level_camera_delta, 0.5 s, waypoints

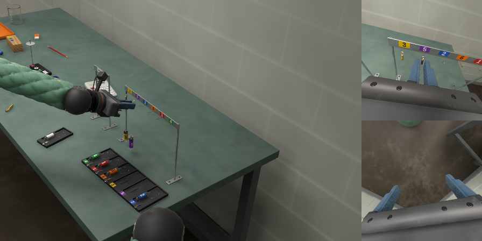R 3 785 545, 0 100 0, 1 0 100, 110. L -117 797 1327, 72 37 59, 63 0 -78, 10. Camera 998, 4 54 84, 100 -7 0

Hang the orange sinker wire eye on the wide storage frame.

R500500500500500500500 L496500497499499500500
